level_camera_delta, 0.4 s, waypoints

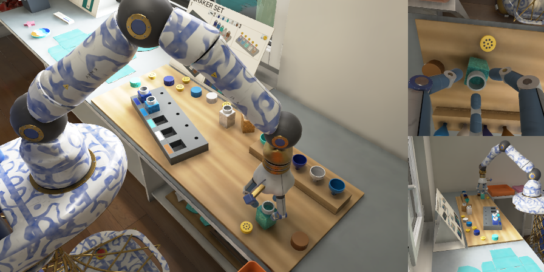R 144 709 491, 0 100 0, -29 0 96, 47, tips 0 -32 146, 28 16 146, -27 15 146. Base. Camera 798, -2 69 72, 100 2 0

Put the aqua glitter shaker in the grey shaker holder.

R500503500500500500494t500505500i496498500m504497500
